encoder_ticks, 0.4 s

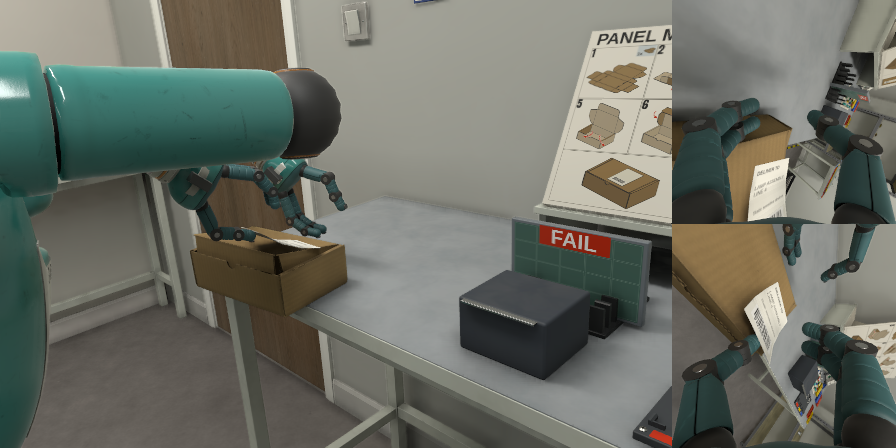R joints 97 28 -79 121 41 -115 120, 459 -17 954, 73 -20 -66, 63 -19 75, 45, tips 0 -35 144, 12 28 147, -12 27 147. L joints 82 47 -65 78 -81 44 -28, 625 22 901, 27 -65 -71, 28 -65 71, 53, tips 0 35 146, 12 -35 147, -12 -35 147. Torso joints 453. Base. Camera 28 -726 1192, 60 74 -31, 75 -65 -9
3150,2371,1153,3420,2510,737,3416,45,0,-35,144,12,28,147,-12,27,147,2984,2577,1308,2934,1125,2553,1730,53,0,35,146,12,-35,147,-12,-35,147,453,0,0,2048

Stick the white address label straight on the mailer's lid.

3149,2372,1154,3417,2511,738,3414,43,0,-32,145,12,28,147,-12,28,147,2972,2638,1296,3052,1084,2531,1811,52,0,35,146,12,-35,147,-12,-35,146,453,0,0,2048
